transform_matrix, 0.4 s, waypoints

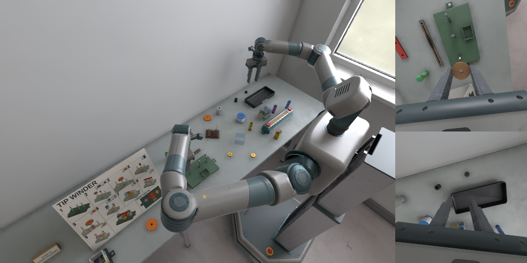R 639 -409 173, 0 0 -100, -50 -87 0, 46. L 507 380 143, 0 0 -100, -97 26 0, 46. Base. Camera 77 724 1077, 44 -45 -77, -72 -69 -1
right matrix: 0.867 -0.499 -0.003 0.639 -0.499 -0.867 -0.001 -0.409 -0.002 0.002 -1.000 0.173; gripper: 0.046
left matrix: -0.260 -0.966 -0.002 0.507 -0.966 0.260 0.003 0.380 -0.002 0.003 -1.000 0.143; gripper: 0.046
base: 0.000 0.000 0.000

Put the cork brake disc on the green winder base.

right matrix: 0.866 -0.499 -0.003 0.639 -0.499 -0.867 0.000 -0.409 -0.003 0.001 -1.000 0.173
left matrix: -0.259 -0.966 -0.002 0.503 -0.966 0.259 0.004 0.361 -0.003 0.003 -1.000 0.135; gripper: 0.041
